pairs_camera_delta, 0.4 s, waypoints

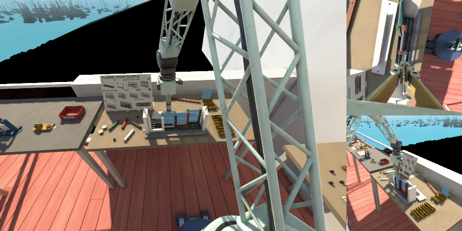R -30 -32 876, 0 73 69, 7 68 -73, 3. Base. Camera 782, 0 -72 -69

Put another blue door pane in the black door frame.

position x=+1 y=+26 z=+24 rotation rx=+0.4 ry=-0.2 rz=+0.3 grip=-3 | base forward=+0 left=+0 turn_left=+0.0
